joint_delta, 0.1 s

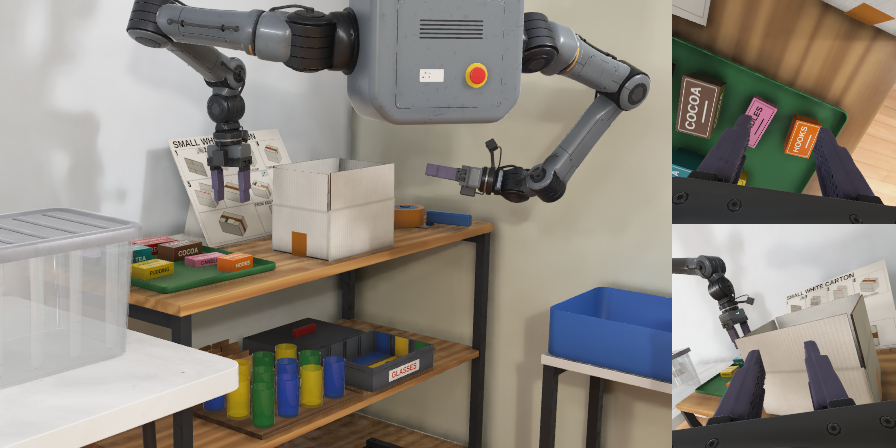R joints 53 71 -122 113 52 32 -114, 375 -187 212, 52 85 14, 85 -49 -16, 40. L joints 104 54 -124 111 -64 2 -85, 434 299 160, -1 -6 -100, -75 -66 5, 62. Torso joints 563. Base. Camera -1909 893 551, 92 -34 -19, -34 -94 1

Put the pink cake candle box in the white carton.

R505505499507496499498500 L438507490445531450265500 T496 B500500500
